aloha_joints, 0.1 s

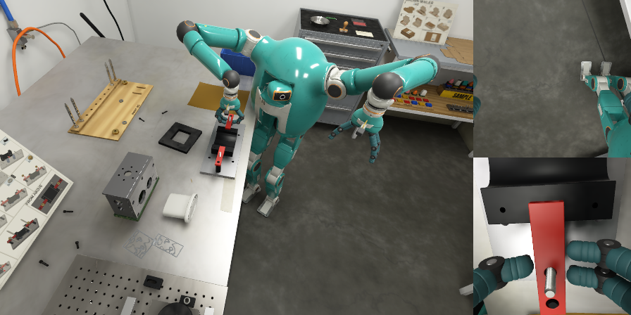R joints 106 56 -91 124 -81 72 -32, 341 -94 967, -1 1 -100, 50 -87 -2, 26, tips 0 -24 130, 12 19 131, -12 19 131. L joints 3 129 17 94 -51 95 -75, 352 436 1192, 0 1 -100, 0 -100 -1, 126, tips 0 75 145, 12 -74 147, -12 -74 147. Torso joints 481. Base. Camera 1105 482 1804, -55 -37 -75, -62 78 8
[0.050, 2.248, 0.302, 1.644, -0.891, 1.658, -1.310, 1.00, 0.000, 0.075, 0.145, 0.012, -0.074, 0.147, -0.012, -0.074, 0.147, 1.852, 0.972, -1.580, 2.168, -1.413, 1.263, -0.560, 0.20, 0.000, -0.024, 0.130, 0.012, 0.019, 0.131, -0.012, 0.019, 0.131, 0.481, 0.000, 0.000, 0.000]

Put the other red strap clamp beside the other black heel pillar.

[0.051, 2.248, 0.302, 1.644, -0.892, 1.658, -1.310, 1.00, 0.000, 0.075, 0.145, 0.012, -0.074, 0.147, -0.012, -0.074, 0.147, 1.852, 0.972, -1.580, 2.168, -1.413, 1.264, -0.560, 0.26, 0.000, -0.026, 0.130, 0.012, 0.024, 0.131, -0.012, 0.024, 0.131, 0.481, 0.000, 0.000, 0.000]
